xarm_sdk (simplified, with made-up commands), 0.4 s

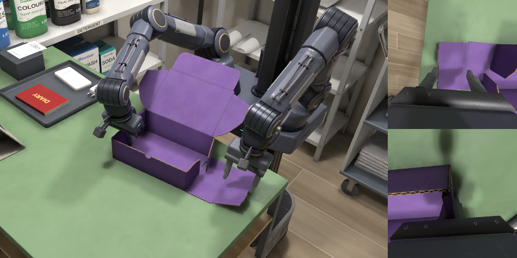R 565 -122 21, -32 -6 -95, 18 -98 0, 9. L 508 238 48, 2 -11 -99, 18 -98 11, 69. Base. Camera 1268 600 881, -64 -44 -63, -62 78 8
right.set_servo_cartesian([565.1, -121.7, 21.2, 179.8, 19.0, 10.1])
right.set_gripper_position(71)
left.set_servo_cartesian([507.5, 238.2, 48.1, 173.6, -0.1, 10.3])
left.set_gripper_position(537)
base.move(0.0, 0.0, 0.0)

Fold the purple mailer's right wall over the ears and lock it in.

right.set_servo_cartesian([562.7, -119.1, 18.3, 180.4, 20.4, 10.2])
right.set_gripper_position(0)
left.set_servo_cartesian([514.1, 204.6, 81.2, 163.6, -0.2, 10.2])
left.set_gripper_position(513)
base.move(-0.1, 0.1, 0.0)
